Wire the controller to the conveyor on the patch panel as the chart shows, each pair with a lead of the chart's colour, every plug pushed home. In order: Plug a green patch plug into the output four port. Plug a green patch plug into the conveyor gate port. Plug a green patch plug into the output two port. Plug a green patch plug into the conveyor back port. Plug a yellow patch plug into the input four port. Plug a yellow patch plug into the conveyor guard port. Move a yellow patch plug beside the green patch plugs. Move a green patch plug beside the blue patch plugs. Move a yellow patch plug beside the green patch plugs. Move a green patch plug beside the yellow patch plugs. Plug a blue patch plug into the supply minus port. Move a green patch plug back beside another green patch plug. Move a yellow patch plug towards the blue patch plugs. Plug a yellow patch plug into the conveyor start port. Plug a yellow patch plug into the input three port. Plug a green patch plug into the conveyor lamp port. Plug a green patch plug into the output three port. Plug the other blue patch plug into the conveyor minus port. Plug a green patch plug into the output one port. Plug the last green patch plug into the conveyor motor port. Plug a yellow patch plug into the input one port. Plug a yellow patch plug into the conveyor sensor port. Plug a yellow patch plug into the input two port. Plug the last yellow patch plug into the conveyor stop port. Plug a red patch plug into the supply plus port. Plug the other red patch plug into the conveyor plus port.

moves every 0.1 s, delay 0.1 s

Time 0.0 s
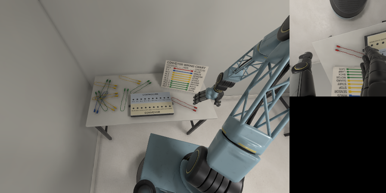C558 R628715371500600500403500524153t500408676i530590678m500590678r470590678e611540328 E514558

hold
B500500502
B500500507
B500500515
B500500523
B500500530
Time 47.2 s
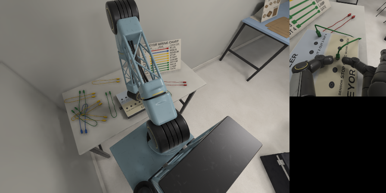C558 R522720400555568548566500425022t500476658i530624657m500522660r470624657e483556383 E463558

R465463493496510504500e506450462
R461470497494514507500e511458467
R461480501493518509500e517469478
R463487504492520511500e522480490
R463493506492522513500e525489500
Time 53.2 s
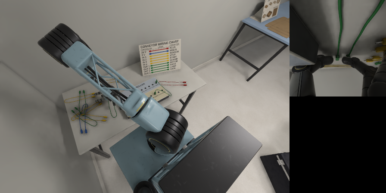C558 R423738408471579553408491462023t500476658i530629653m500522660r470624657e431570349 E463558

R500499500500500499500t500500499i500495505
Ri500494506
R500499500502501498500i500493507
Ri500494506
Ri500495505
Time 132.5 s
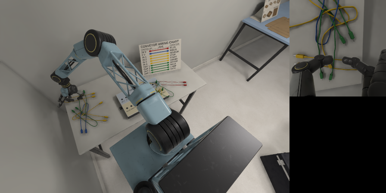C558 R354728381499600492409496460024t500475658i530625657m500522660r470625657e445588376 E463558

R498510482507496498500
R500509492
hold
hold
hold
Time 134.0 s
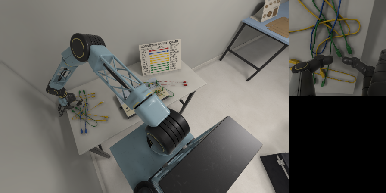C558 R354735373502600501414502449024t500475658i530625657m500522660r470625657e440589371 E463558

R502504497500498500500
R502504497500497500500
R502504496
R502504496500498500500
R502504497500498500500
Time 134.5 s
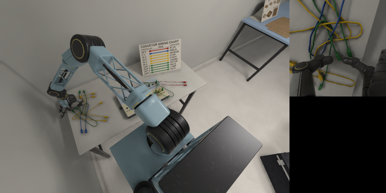C558 R356737371502600501416502446024t500475658i530625657m500522660r470625657e439590371 E463558

R501505499500498500500
R500506500
R500506500
R501506500
R500500500
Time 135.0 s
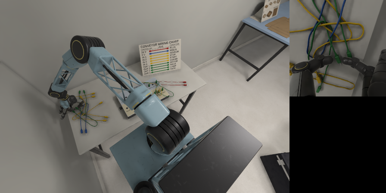C558 R355739371502600501417502444022t500475658i530625657m500520658r470625657e439591371 E463558

Rm500502503
Rm500502503
Rm500502502
hold
hold
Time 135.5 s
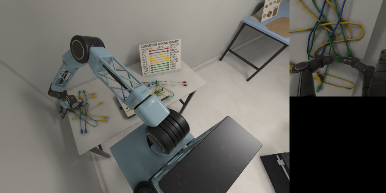C558 R355739371502600501417502444023t500475658i530625657m500522660r470625657e439591371 E463558

hold
hold
hold
R501501500500500501500
R499502501497500505500m500503501
R498503502494500508500t500502500m500499501
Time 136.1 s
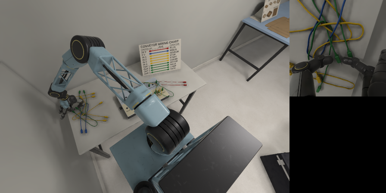C558 R356739371501600500417501444023t500475658i530625657m500522660r470625657e440591372 E463558

R498504503495500506500t500505500m500495500
R499504501498500503500
Rt500505499m500494499
Rt500504500m500495500
Rm500495500
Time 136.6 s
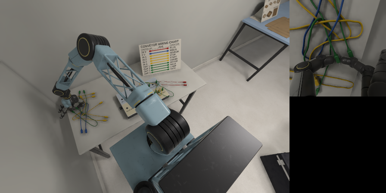C558 R354740371493600495417491444014t500480658i530625657m500517660r470625657e444592376 E463558

Rt500503498i500498501m500492496r500497503
Rt500510494i500495504m500483490r500493506
Rt500515491i500493506m500476485r500493506
Rt500514492i500492506m500478487r500492506
Ri500492506r500492506
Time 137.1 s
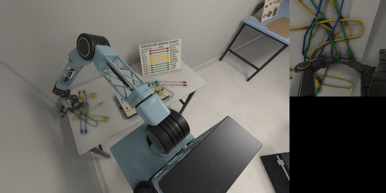C558 R354740371493600495417491444007t500482657i530620661m500513659r470619662e444592376 E463558

Rt500514492i500492506r500492506
Ri500492505m500478487r500492505
Ri500492505r500492505
Ri500492505r500492505
Ri500492505r500492505
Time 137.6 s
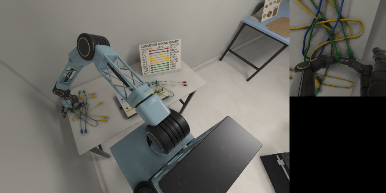C558 R354740371493600495417491444007t500482657i530607670m500512659r470607670e444592376 E463558

Rt500515492i500492505r500492505
hold
hold
Ri500498501m500477486r500499500
hold
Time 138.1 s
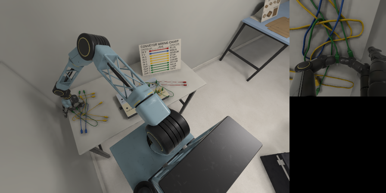C558 R354740371493600495417491444007t500483658i530598675m500513660r470598676e444592376 E463558

hold
R499498504500500501500i500499500r500498500
R497494508499500502500
R494491514498500503500t500513492i500499500m500479487r500497501
R491490518498500503500t500510495i500496501m500484491r500496502
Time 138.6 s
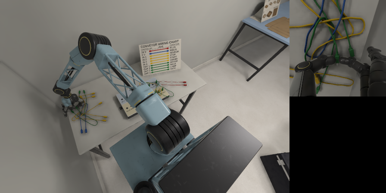C558 R353738374490599493418488445007t500483658i530597676m500513660r470595676e446592378 E463558

R488491520t500507497i500495502m500489495
R487494521i500497501r500498501
R489496517r500501500
R492497512i500501500m500488494
R496498507
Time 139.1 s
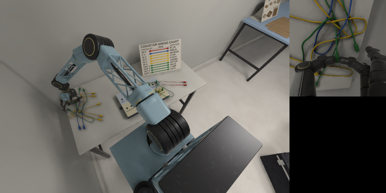C558 R348735383489599492418487445007t500482658i530593677m500513660r470594677e447597380 E463558

hold
hold
hold
hold
hold
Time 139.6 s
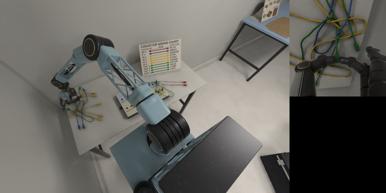C558 R347735384489599493418487445007t500482658i530594677m500513660r470594677e447597381 E463558

hold
R504498500500506500500
R508496499500512500500
R512494498500519500500t500508496i500501499m500487493r500501499
R515493498500524500500t500510494m500485491e504475494
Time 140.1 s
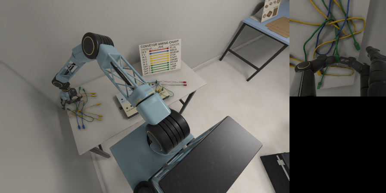C558 R350734383488599495410487458007t500482658i530594677m500513660r470594677e447592379 E463558

R517492499500527500500t500511494m500483490
R518492499500527500500t500513493m500481488
R517492498499526500500t500514492m500479487
R517492498499526500500t500515491m500477485
R517493498500527499500
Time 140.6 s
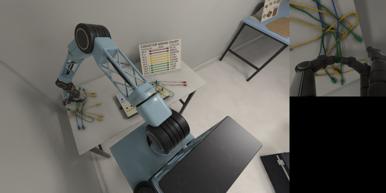C558 R359730383486599500401486505007t500483658i530595676m500513660r470595676e448577373 E463558

R516494497500527499500
R514496495500527499500
R515498495500526499500
R514499493501526499500
R512499492501527500500
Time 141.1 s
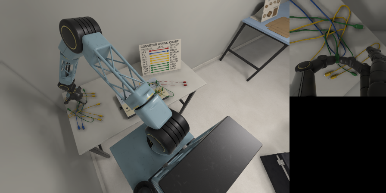C558 R366728381488599507415486551007t500483658i530595676m500513660r470595676e442567360 E463558

R512500491500527500500
R512500493500527499500
R513500492500526499500
R512500491501526499500
R513501489501527499500e488494474
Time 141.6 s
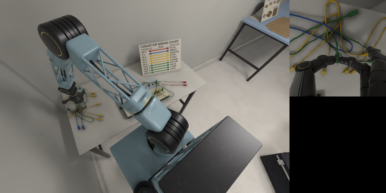C558 R373728377493599511450486585007t500483658i530595676m500513660r470595676e435561346 E463558

R512502487500527499500e488496475
R513503484500526500500e487497473
R512504481500526500500e486497470
R513505478501526499500e486499470
R514505477501525499500e488499471
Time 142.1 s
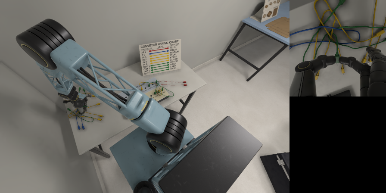C558 R380730368499599513496487599007t500483658i530595676m500513660r470595676e428560332 E463558

R521504478500521499500e492496475
R527503480500516500500e496493480
R533502484500509500500
R536502487500504499500
R536501489500502499500t500513492i500499501m500479487r500499501
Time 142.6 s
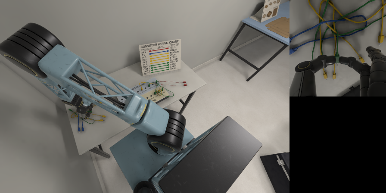C558 R394732359503599513521486597007t500483658i530595676m500513660r470595676e427556323 E463558

R535500489t500510494i500497501m500484491r500497501
R529500491500501500500t500507496m500488494
R522500494i500499500r500498500
R511500497r500501500
R504500499i500502500
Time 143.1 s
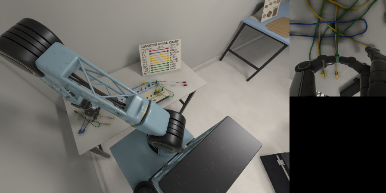C558 R407732355503599513522486597007t500483658i530592677m500513660r470592677e429553321 E463558

hold
hold
hold
hold
R500500500500501500500
hold
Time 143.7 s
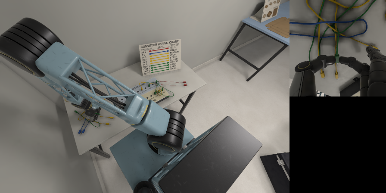C558 R407732355503599513523486596007t500483658i530594677m500513660r470593677e429553321 E463558

hold
R500499500
hold
Ri500500499r500501499
hold
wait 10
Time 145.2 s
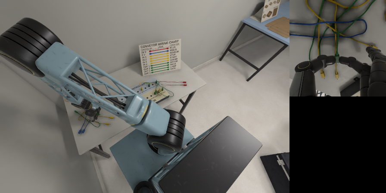C558 R407732355503599513523486596007t500483658i530594676m500513660r470594676e429553321 E463558

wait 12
R500500500500499501500
R500500500501499505500
R500500500502499509500
R499500501504498515500t500508496i500501500m500487493
R498500501505497520500
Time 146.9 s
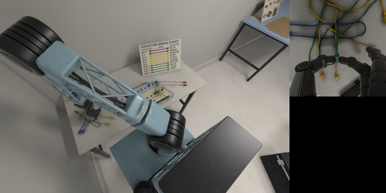C558 R406732355491598516523486596007t500483658i530594676m500513660r470594676e430552322 E463558

R498500501505497523500
R498500501506497523500t500509494m500485491e497511511
R498501502506497523500t500511494m500483490e492519512
R497501501505497523500t500512493m500481488
R498500501504497519500t500514492m500479487
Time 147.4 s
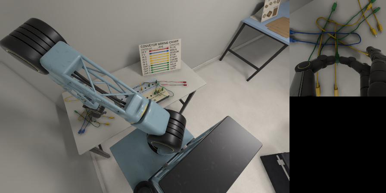C558 R404732356453585523523486596007t500483658i530595676m500513660r470594676e428558328 E463558

R500500501503498514500t500515491m500477485
R499500500502499509500
R500501499
Rt500513492i500499501m500479487
Rt500510494i500497501m500484491r500498501
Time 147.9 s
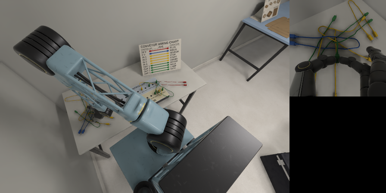C558 R403732356442578525523486596007t500483658i530595676m500513660r470594676e426564332 E463558

Rt500507496m500488494r500497502
Ri500498501r500498501
R500499500500501500500i500501500r500501500
R499499498500505498500
R497500495500510496500e493493474
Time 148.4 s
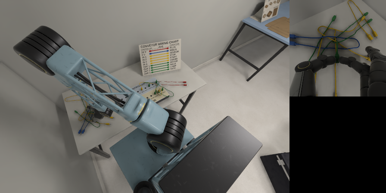C558 R403732356443578526526486596007t500482658i530593677m500513660r470594677e426563330 E463558

R495500491499518493500i500501499m500487493e491489459
R493500489498523491500t500509494m500485491e491486449
R493499487497526490500t500511494m500483490e492487444
R493499487496526491500t500512493m500481488e492490440
R493499487495525492500t500514492m500479487e493494441
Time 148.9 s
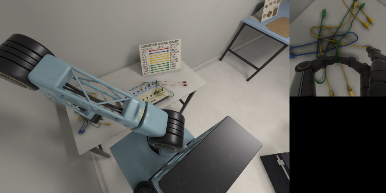C558 R401732351468586539558485580007t500483658i530594676m500513660r470594677e422558308 E463558

R493499488496523492500t500515491m500477485e493500440
R493500490496521493500
R493500491496518495500
R494500492496517496500
R493500493496517496500
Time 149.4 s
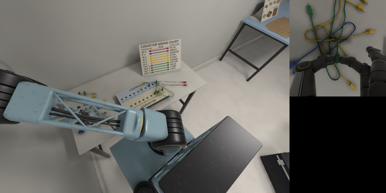C558 R398732346491591539581484556006t500483658i530594676m500513660r470594677e419560281 E463558

R490501493495520496500e491533430
R488501493495522496500e492539435
R487501493495524497500
R486502493495526498500
R485502494494527498500
